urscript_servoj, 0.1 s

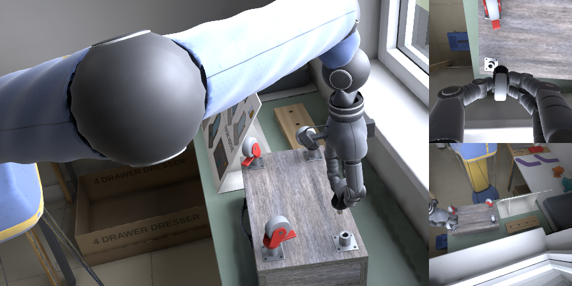R joints 128 58 -133 103 -75 15 62, 727 -503 1012, 3 0 -100, 36 93 1, 23, tips 0 -23 176, 15 22 178, -15 23 178. Torso joints 670. Camera 279 -1084 1657, 26 78 -57, 90 -41 -14
servoj([2.2424, 1.0052, -2.3246, 1.8059, -1.3155, 0.2670, 1.0764])
rq_move(216)
set_thumb([0.000, -0.023, 0.176])
set_index([0.015, 0.022, 0.178])
set_middle([-0.015, 0.023, 0.178])
set_torso([0.670])

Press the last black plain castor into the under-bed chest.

servoj([2.2443, 1.0112, -2.3272, 1.8038, -1.3187, 0.2643, 1.0683])
rq_move(241)
set_thumb([0.000, 0.006, 0.162])
set_index([0.015, -0.002, 0.167])
set_middle([-0.015, -0.001, 0.168])
